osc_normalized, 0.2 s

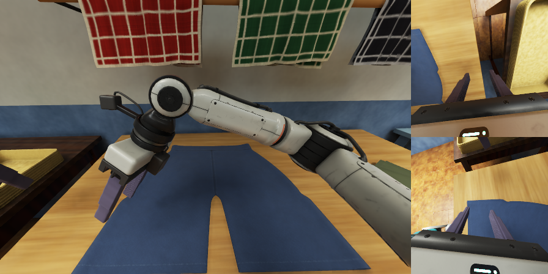R 371 150 927, -7 54 -84, 91 -31 -28, 60. L 448 419 939, 34 -3 -94, 9 100 0, 60. Base. Head -8 30. Camera 160 -12 1196, 86 -12 -50, -14 -99 0

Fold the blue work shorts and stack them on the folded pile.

[-0.106, 0.137, -0.057, -0.110, -0.126, 0.093, 0.06, 0.000, 0.000, 0.000, 0.000, 0.000, 0.000, 0.06, 0.000, 0.000, 0.000, 0.000, 0.000]
